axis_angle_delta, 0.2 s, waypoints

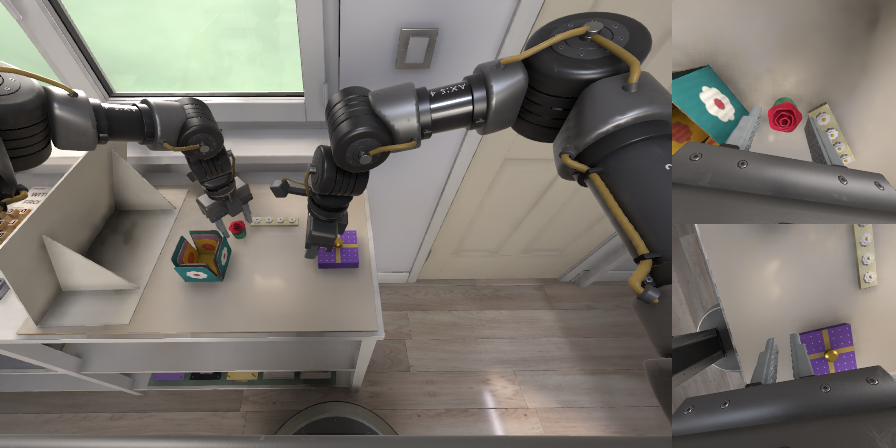R 456 52 131, 0 27 -96, 100 0 0, 18. L 584 257 49, 0 0 -100, 72 -70 0, 58. Base. Head 0 50. Camera 127 0 601, 64 0 -77, 0 -100 0

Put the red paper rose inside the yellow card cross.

right position: 0.0 0.0 0.0
left position: 0.0 0.0 0.0; gripper: 3.6
head: -0.1 0.0
